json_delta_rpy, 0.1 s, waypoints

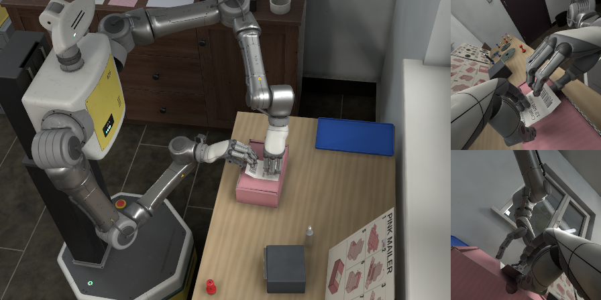R 545 43 847, 85 -7 -53, 53 -4 85, 29, tips 14 26 134, 25 71 136, 6 70 135, -12 71 131. L 612 64 832, 1 12 -99, 0 99 12, 41, tips 14 -22 134, 25 -78 135, 7 -80 135, -11 -79 131. Base. Camera 777 -1093 2259, -17 63 -76, 98 19 -6

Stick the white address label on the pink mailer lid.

{"right": {"position": {"x": -2.7, "y": -0.4, "z": -1.2}, "rotation": {"roll": -0.1, "pitch": 0.2, "yaw": 0.0}, "grip": 0.23, "thumb": {"thumb_x": 1.1, "thumb_y": 4.7, "thumb_z": 0.1}, "index": {"index_x": 0.0, "index_y": 0.1, "index_z": 0.0}, "middle": {"middle_x": 0.0, "middle_y": 0.1, "middle_z": 0.0}, "ring": {"ring_x": 0.0, "ring_y": 0.1, "ring_z": 0.0}}, "left": {"position": {"x": -0.8, "y": 1.7, "z": -8.7}, "rotation": {"roll": 1.1, "pitch": 0.0, "yaw": 0.3}, "grip": 0.45, "thumb": {"thumb_x": 0.1, "thumb_y": 0.1, "thumb_z": 0.0}, "index": {"index_x": 0.4, "index_y": -10.8, "index_z": 1.2}, "middle": {"middle_x": 0.0, "middle_y": -1.9, "middle_z": 1.7}, "ring": {"ring_x": 0.0, "ring_y": 0.1, "ring_z": 0.0}}, "base": {"forward": -0.6, "left": -0.5, "turn_left": 0.0}}
